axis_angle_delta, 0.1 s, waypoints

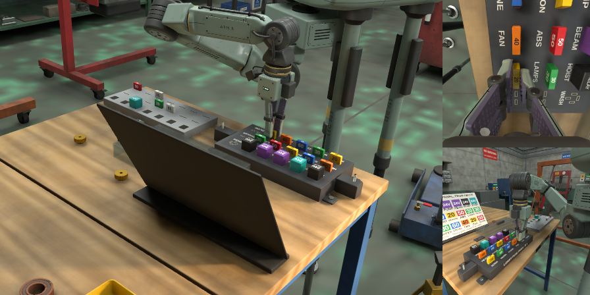R 389 212 919, 0 0 -100, 93 37 0, 8. Base. Camera 1104 1175 1487, -45 -76 -47, -87 49 5

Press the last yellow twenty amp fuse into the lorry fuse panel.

position: 0.0 0.0 0.2; rotation: -0.40 0.28 -0.87 0.5; gripper: 2.1
base: 0.0 0.0 0.0
